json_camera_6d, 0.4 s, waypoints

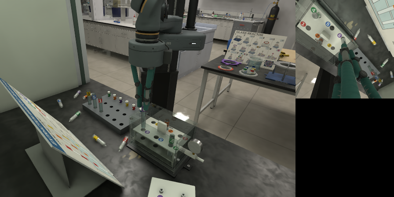R -11 18 584, -5 88 47, -64 34 -69, 15. Camera 485, 5 -88 -48
{"arm": {"position": [-0.011, 0.018, 0.584], "rotation": [0.769, 0.333, -0.545, -0.637, 0.338, -0.692], "gripper": 0.015}}

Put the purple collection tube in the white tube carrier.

{"arm": {"position": [-0.013, 0.038, 0.596], "rotation": [0.776, 0.333, -0.536, -0.630, 0.346, -0.696], "gripper": 0.012}}
